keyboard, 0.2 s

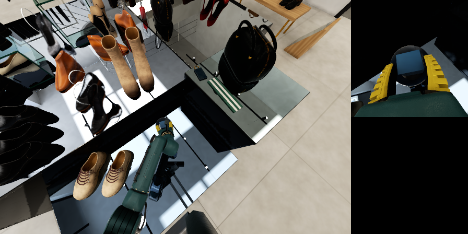R -74 731 226, -20 71 68, 96 -1 29, 65. Base. Camera 797, 0 93 36, 100 0 0

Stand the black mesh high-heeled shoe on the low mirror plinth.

> d1 r6 s3 x1
